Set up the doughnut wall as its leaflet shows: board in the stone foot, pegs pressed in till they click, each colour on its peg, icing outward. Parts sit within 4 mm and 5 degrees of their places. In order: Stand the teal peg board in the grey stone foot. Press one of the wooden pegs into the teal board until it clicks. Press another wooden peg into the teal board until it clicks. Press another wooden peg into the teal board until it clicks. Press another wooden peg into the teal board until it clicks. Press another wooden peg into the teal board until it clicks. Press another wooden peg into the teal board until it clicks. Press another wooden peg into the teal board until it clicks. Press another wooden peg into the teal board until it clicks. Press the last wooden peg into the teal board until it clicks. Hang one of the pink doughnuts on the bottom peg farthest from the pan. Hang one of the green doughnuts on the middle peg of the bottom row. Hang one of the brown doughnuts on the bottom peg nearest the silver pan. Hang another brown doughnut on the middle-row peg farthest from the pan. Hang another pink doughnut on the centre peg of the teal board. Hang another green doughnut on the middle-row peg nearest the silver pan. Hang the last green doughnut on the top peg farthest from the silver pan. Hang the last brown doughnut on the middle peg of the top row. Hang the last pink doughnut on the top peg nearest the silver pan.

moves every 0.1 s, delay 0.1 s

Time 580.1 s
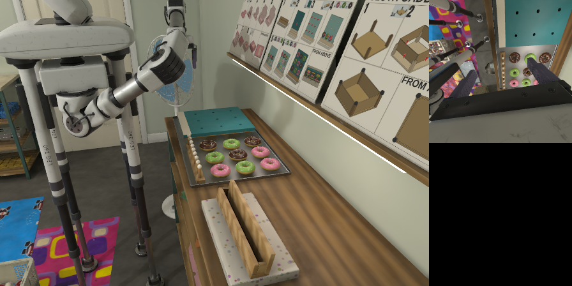C525 R464572581501600500593499537110e463550498

hold
R500498500
R500493500e500493500
R500486500e500485500
R500479500e500480500
R500475500e499477501
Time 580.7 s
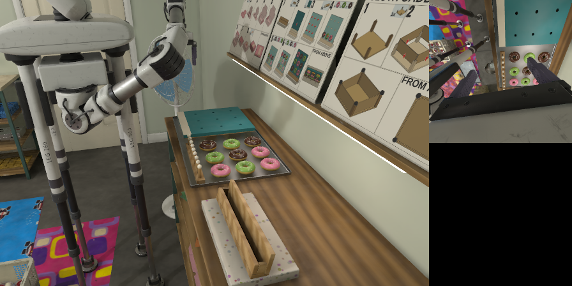C525 R464567581501600500593499537110e463547498

R500475500e499477501
R500479500e500479500
R500479500e500479500
R500479500e500479500
R500480500e500479500
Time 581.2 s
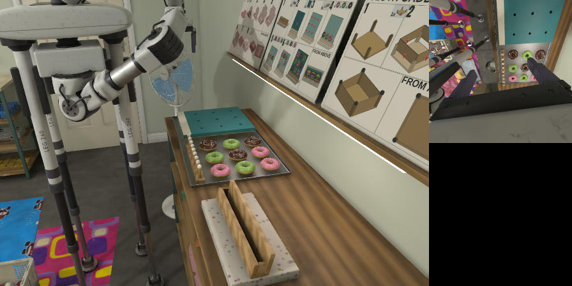C525 R464553581500600500593499537110e462532498

R500480500e500480500
R500481500e500480500
R500480500e500480500
R500480500e500480500
R500482500e501481500
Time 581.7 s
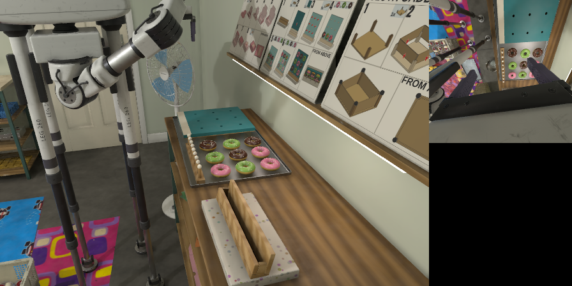C525 R464542581501600500593499537110e462521498

R500488500e502484498
R500495500
hold
hold
hold
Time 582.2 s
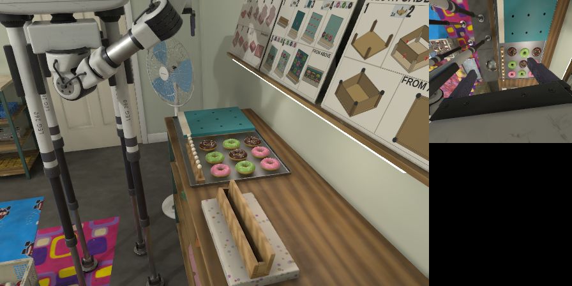C525 R464539581501600500593499537110e463517498

hold
B500500501
B500500511
B500500527
B500500539
B500500538
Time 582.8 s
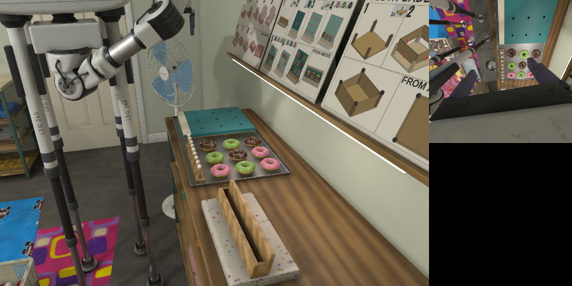C525 R463539584501600500592499540110e465517502

B500500526
hold
hold
hold
hold
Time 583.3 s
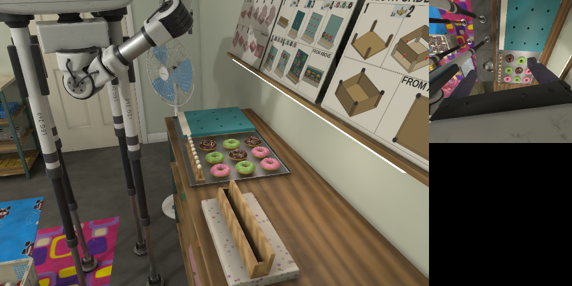C525 R461539592501600500588499547110e470517510

hold
R501507496497502502500
R501516492494504505500
R501528486491507509500
R501537480488510514500
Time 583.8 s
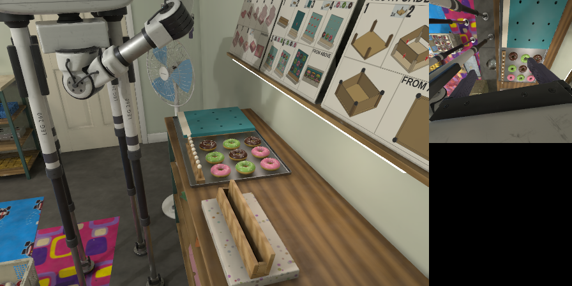C525 R461544590495600495590507543110e470519509

R500542474487512520500
R497543473487514525500
R495540475489515527500
R494534478492516527500e507527473
R495528482495518527500e503524469
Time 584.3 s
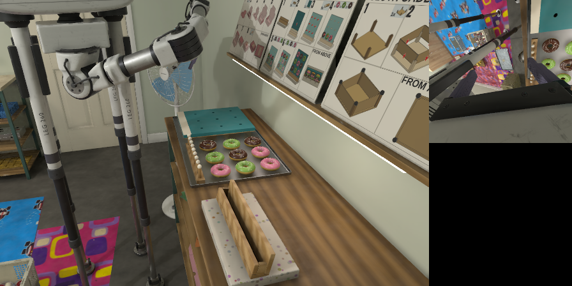C525 R460566577451585481584552515110e477535502

R496523487498519527500e503532469
R499520493500520526500
R503518497501522524500
R508516501502524523500
R514516505503525521500
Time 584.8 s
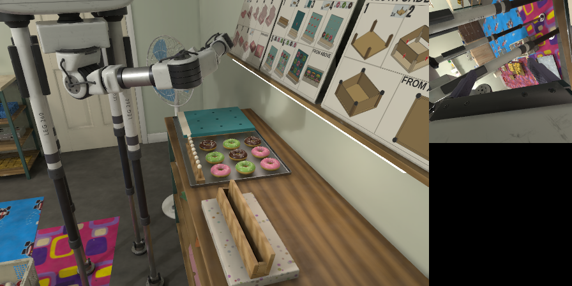C525 R460578572413547512546588487110e477557481

R521518508503527518500e490541471
R528521510502529515500e487541472
R536524512502530512500e486534475
R543528512501531508500
R551532511498531504500
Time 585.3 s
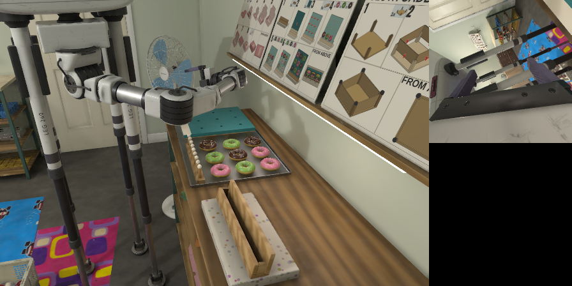C525 R477591577424523560511597477110e470576468

R558535509496531500500
R563537507494530494500
R566537505492528490500
R562532503491524488500
R554525501492520487500
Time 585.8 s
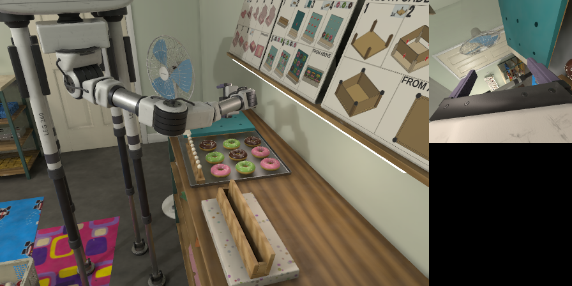C525 R507608579462534586503593464110e467580464

R540516500494514489500
R527509499495508492500
R513503500497504496500
R504501501
hold
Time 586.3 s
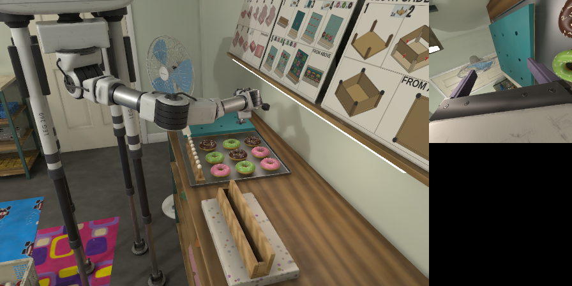C525 R523614579484545588508589456110e468576465

R500500500
R501501501
R505508505
R511516511500499499500
R517524516500498499500
R520528519
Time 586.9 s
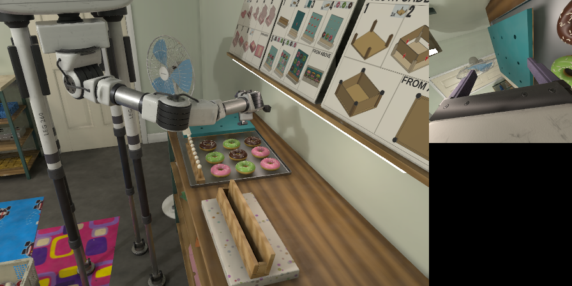C525 R526618581483545588509589456110e470578469

R517529519500499500500
R512526517499499500500
R505522515
R499518513
R497514512
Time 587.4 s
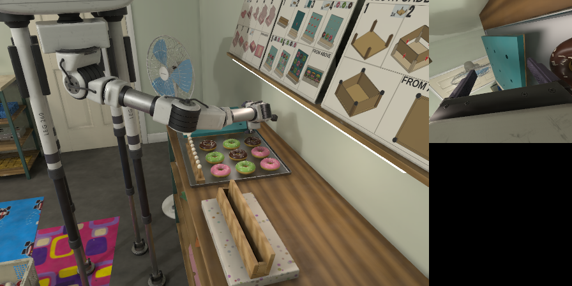C525 R533632590481546587510589455110e475587485

R497510512
R497506513502500500500
R497504513503500500500
R497503512503500501500
R497502509503500501460
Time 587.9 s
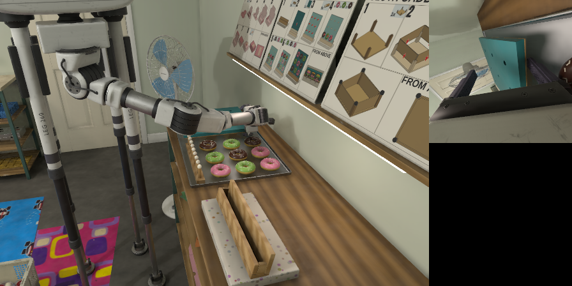C525 R532637597481544588510590457110e475591490

R499500504504500501460
R501497500504500501460
R501495497504500501500
R500493497505500501460
R500493497506500501460
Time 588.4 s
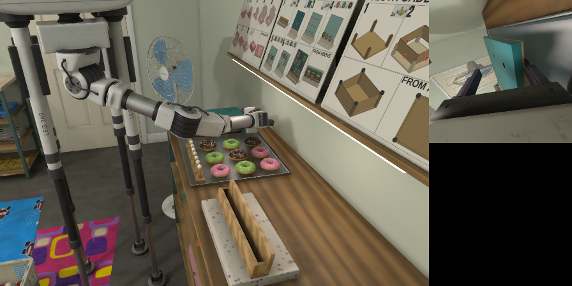C525 R532636599480536591508593465073e474595491

R501493497506500501460
R501494497506500502462
R501494497506501502500
R501494497505500501500
R501497496503500500490
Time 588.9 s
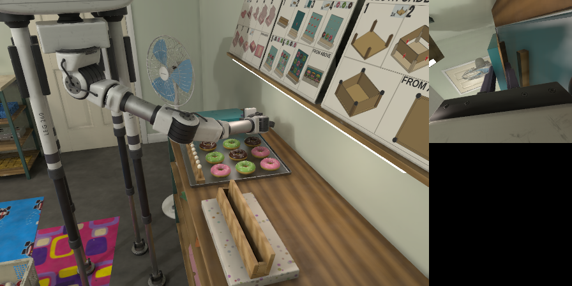C525 R532633597479525595506597476019e472599490

R501498497501500500490
R501498498500500499491
R500495499501500497500
R498493498504500495500e498500493
R496488496508499491500
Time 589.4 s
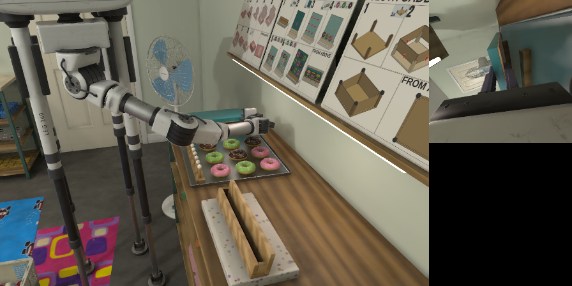C525 R532631597480522596507598479019e471600488

R494484495511499488500
R493483494513498486500
R492482494514497485500
R490480495513497485500
R488476495511497484500
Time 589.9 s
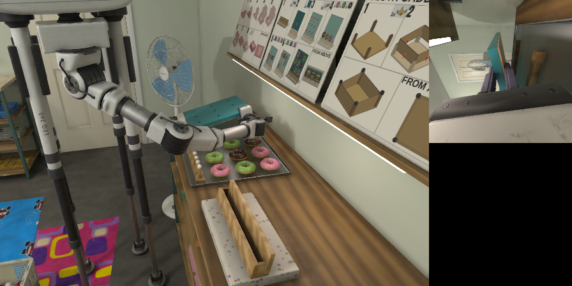C525 R528623594481506598531595500019e466607484

R484471495509498483500
R480467494508499482500
R475464493507499481500
R472463493506499481500
R468464492506500481500
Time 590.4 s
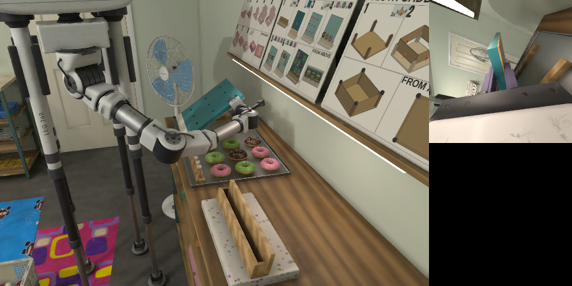C525 R519609592479501598559580512019e462609476

R465466491506499481500
R462469490506499481500
R460472490506499481500
R459475490506499481500
R457478489506499480500e481504481
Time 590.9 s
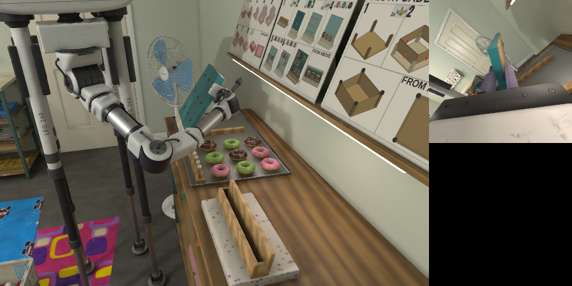C525 R499592588480501598583553516019e453610463

R455482489506498480500e479506482
R455485488505498481500
R456489489505499482500
R459492490505499483500
R469494492504499487500
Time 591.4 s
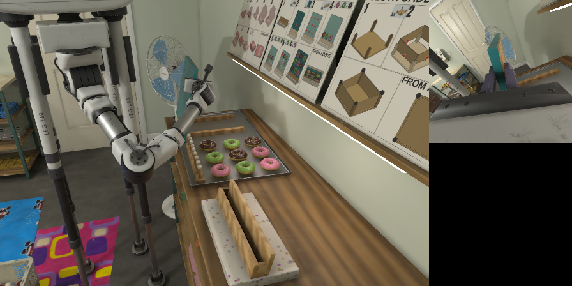C525 R475583582480501598596519520019e441613453

R480496495503499492500
R490498498
hold
hold
hold
